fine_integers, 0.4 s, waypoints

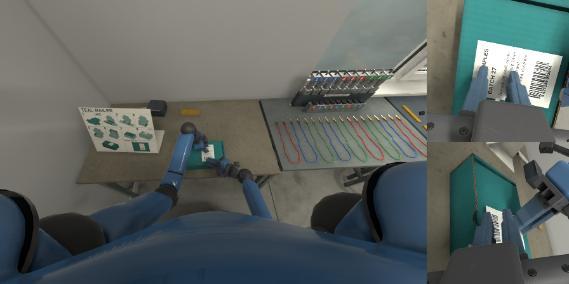R 432 -3 112, 56 75 -34, 52 0 86, 14. L 529 10 93, 4 -34 -94, -100 -1 -3, 27. Base. Camera 96 -5 858, 53 -4 -85, -7 -100 0
43190,-307,11214,12574,21341,17257,1440,52909,1048,9271,20477,-20415,3997,2737,0,0,0

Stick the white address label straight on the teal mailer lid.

40966,-4620,13413,15499,20380,16419,1440,51586,1075,10294,20433,-20339,3922,2778,-7,-1,-1
